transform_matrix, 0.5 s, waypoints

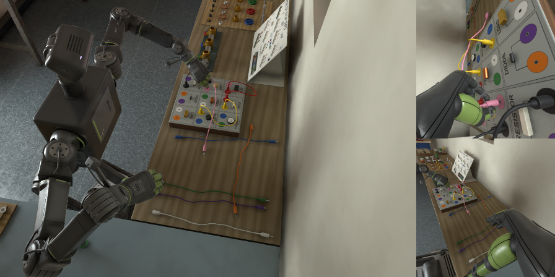R 322 -278 378, -31 38 -87, 77 64 1, 96, tips 15 -12 123, 21 106 124, 4 106 125, -13 107 122, -28 104 102. L 400 461 77, 48 28 -83, -50 87 1, 5, tips 18 -33 124, 16 -61 126, 7 -45 63, -10 -43 56, -22 -41 51. Base. Camera 588 -704 1247, -8 58 -81, 98 18 2
right matrix: -0.557 0.769 -0.312 0.322 0.667 0.639 0.384 -0.278 0.495 0.006 -0.869 0.378; gripper: 0.096; thumb: 0.015 -0.012 0.123; index: 0.021 0.106 0.124; middle: 0.004 0.106 0.125; ring: -0.013 0.107 0.122; little: -0.028 0.104 0.102
left matrix: -0.724 -0.499 0.476 0.400 -0.412 0.866 0.282 0.461 -0.553 0.008 -0.833 0.077; gripper: 0.005; thumb: 0.018 -0.033 0.124; index: 0.016 -0.061 0.126; middle: 0.007 -0.045 0.063; ring: -0.010 -0.043 0.056; little: -0.022 -0.041 0.051
base: 0.000 0.000 0.000

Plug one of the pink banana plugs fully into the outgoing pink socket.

right matrix: -0.558 0.769 -0.312 0.323 0.666 0.639 0.385 -0.278 0.496 0.007 -0.869 0.378
left matrix: -0.838 -0.496 0.228 0.404 -0.478 0.868 0.132 0.462 -0.263 0.002 -0.965 0.093; gripper: 0.007; thumb: 0.017 -0.031 0.124; index: 0.016 -0.062 0.126; middle: 0.007 -0.043 0.070; ring: -0.010 -0.041 0.063; little: -0.021 -0.039 0.057
